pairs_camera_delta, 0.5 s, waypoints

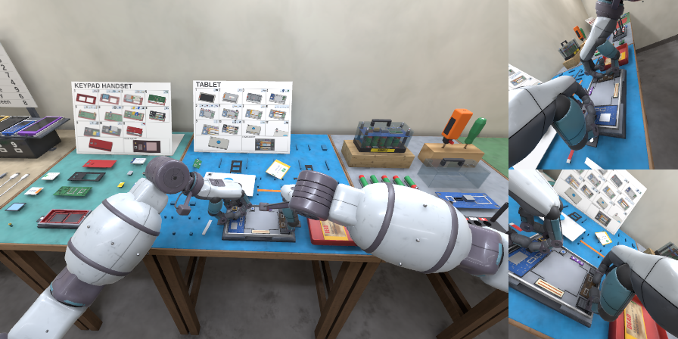R 102 153 697, 1 78 63, 3 -63 78, 2, tips 24 42 133, 27 74 135, 9 54 93. L -60 145 705, 16 77 62, -87 41 -28, 0, tips 24 -50 128, 30 -66 134, 9 -56 79. Base. Camera 555, 0 -80 -60

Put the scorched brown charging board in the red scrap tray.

R: position x=+0 y=+1 z=+2 rotation rx=-0.1 ry=+0.0 rz=+0.0 grip=-2 thumb thumb_x=+0 thumb_y=+3 thumb_z=+0 index index_x=+1 index_y=-6 index_z=+0 middle middle_x=+0 middle_y=+0 middle_z=+1 | L: position x=+1 y=+9 z=+7 rotation rx=-0.1 ry=+0.3 rz=-0.4 thumb thumb_x=+0 thumb_y=+0 thumb_z=+2 index index_x=+0 index_y=+1 index_z=+0 middle middle_x=+0 middle_y=+0 middle_z=+1 | base forward=+0 left=+0 turn_left=+0.0
